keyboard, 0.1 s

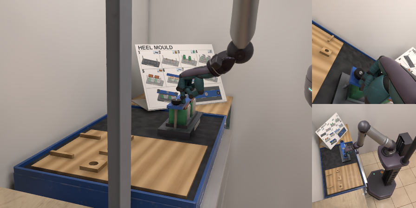R 98 233 966, -23 97 12, -85 -26 46, 0, tips 21 44 80, 18 46 124, 6 43 75, -10 40 66, -22 39 60. Base. Camera 357, 1 25 97, 100 -3 0

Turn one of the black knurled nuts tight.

> s1
